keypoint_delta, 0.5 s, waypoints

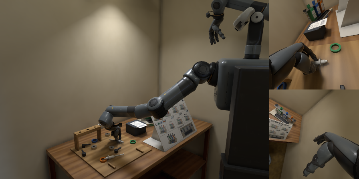R 541 -38 1250, 36 92 -18, -11 23 97, 96, tips 17 -13 122, 29 106 123, 6 107 125, -18 107 121. L -117 624 1164, 13 99 -2, -20 0 -98, 2, tips 17 -32 123, 24 -57 125, 6 -45 63, -14 -43 56. Base. Camera 653, 0 23 97, 100 1 0

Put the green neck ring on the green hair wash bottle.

R499500501t500500500i500500500m500500500r500500500 L500500500498499493500499505t499505500i500496500m500500500r500500500 B500500500
